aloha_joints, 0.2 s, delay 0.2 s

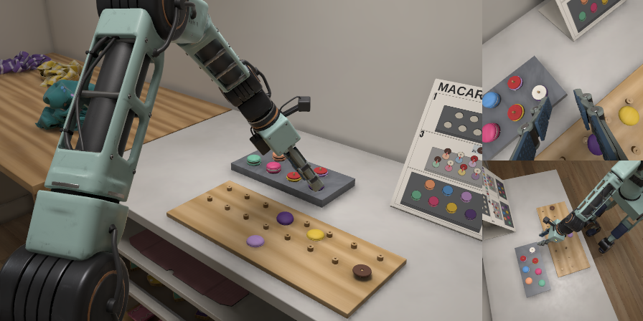R joints -10 37 -4 92 -42 34 -99, 683 -29 888, 43 -36 -83, -66 -75 -2, 43. Torso joints 275. Camera -259 -383 1421, 78 43 -44, 47 -88 -3
[-0.182, 0.654, -0.071, 1.603, -0.728, 0.592, -1.720, 0.31, 0.275]

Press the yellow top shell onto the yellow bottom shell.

[-0.262, 0.564, -0.198, 1.790, -0.703, 0.674, -1.436, 0.31, 0.275]
